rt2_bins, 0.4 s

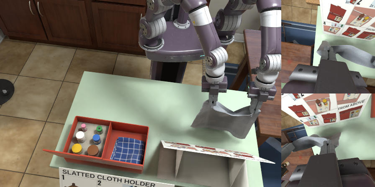R 465 1 298, 25 13 -96, -31 -93 -21, 6. L 523 161 296, 28 -1 -96, -32 -94 -8, 6. Base. Camera 984 -412 1155, -57 11 -81, 15 99 3

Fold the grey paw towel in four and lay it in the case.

0 122 108 132 136 119 108 237 135 103 132 130 117 107 235 128 128 128
